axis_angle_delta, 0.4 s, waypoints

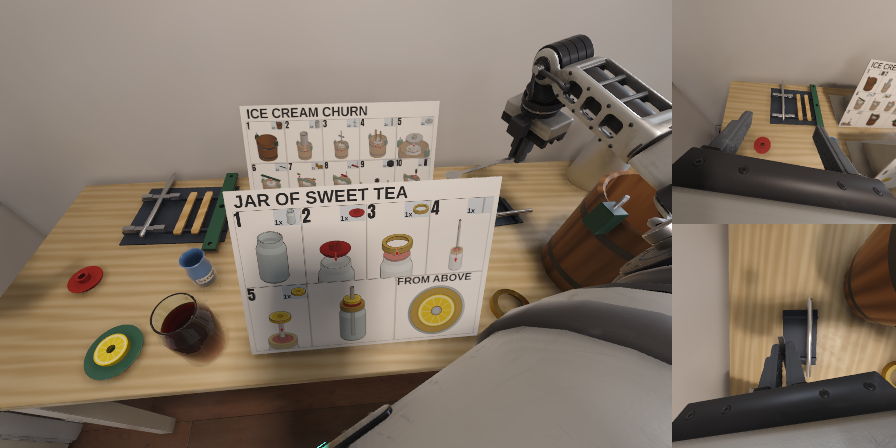R 367 -645 171, 3 -26 -97, -99 12 -7, 7. L 578 291 331, 63 -46 -62, -59 -81 0, 85. Base. Head -29 49. Camera 108 -38 537, 57 -32 -76, -48 -88 0

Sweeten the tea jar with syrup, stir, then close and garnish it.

right position: -1.7 -5.0 -8.3; rotation: 0.12 0.28 -0.95 9.9; gripper: 0.0
left position: 0.0 0.0 0.0; rotation: 0.00 -0.99 0.13 0.2
base: 0.0 0.0 0.0
head: 0.3 -0.1
